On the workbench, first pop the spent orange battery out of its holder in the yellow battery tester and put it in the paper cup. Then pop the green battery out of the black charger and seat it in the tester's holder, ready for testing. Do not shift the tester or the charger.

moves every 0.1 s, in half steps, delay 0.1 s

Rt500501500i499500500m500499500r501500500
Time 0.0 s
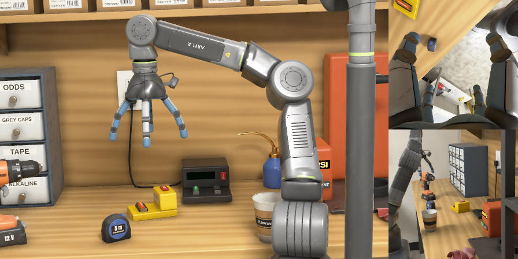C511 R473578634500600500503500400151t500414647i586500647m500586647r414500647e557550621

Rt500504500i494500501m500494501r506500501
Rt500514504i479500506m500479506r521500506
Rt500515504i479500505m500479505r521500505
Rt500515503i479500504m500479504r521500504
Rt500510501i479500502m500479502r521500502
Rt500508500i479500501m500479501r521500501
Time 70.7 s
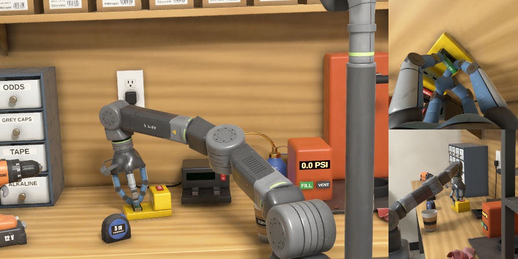C511 R455639702515599503479501598000t500464647i512500649m500479594r488501649e521593651

Rt500505497
Rt500507498
Rt500507500
Rt500505501i507500500r497500500
Rt500503503i509500500r496499500
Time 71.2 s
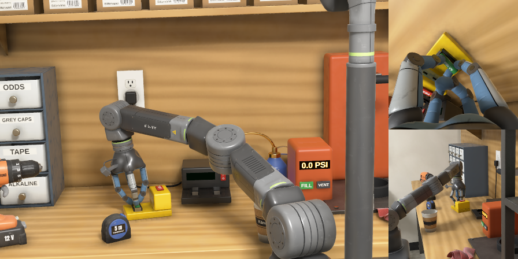C511 R455639701515599502479501598000t500468645i512501649m500479594r488502649e521593651

Rt500500503i509499500r494499500
Rt500495504i507499501r497499501
Rt500490503i501500501r500500501
Rt500487501i498500500r502500500
Rt500485499i496500500
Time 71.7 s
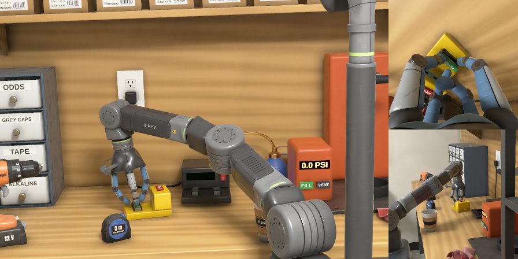C511 R455638702515599502479501598000t500467648i521500650m500479594r483501650e521593651

Rt500489497i497500500
Rt500499497
Rt500507499
Rt500508501i501500499r499500499
Rt500508502
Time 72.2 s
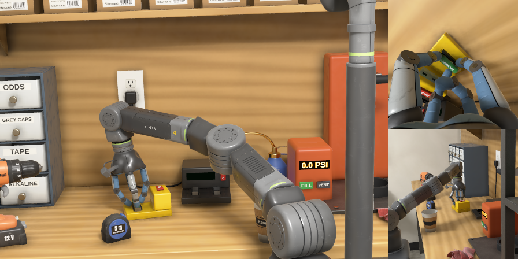C511 R455639702515599503479500598004t500460645i518500650m500479594r485501650e522593651

Rt500511501i502500499r499500499
Rt500513500
Rt500512499
Rt500507498
Rt500498498r501499499
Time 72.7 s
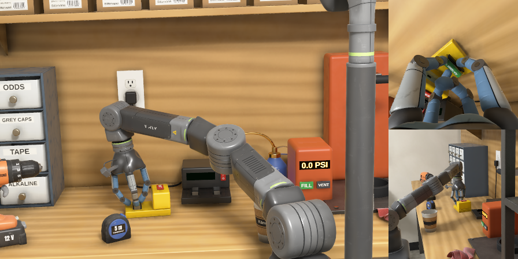C511 R455639702515599503479500598000t500474647i520500648m500479594r483501649e522593651

Rt500489497
Rt500486499r502499499
R498496500t500493501
R498488500t500499502
R498478500t500502502r501500500
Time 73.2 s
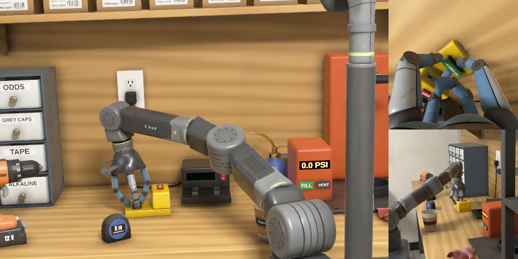C511 R455639702515599503479500598001t500463645i520500648m500479594r484500648e522593651

R500472500
R500468500i501500499r499500500
R502468500r498500499
R500474498
Ri501500499r498500499
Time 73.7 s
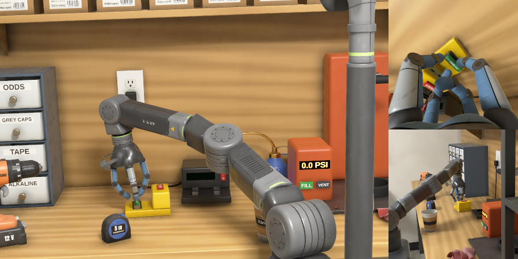C511 R455634702515599503479500598000t500464647i520500647m500479594r484500647e519592649

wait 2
Ri501500500
hold
Ri505500500m500500506r495500500
Ri504500500m500504512r494500500
Rm500507515
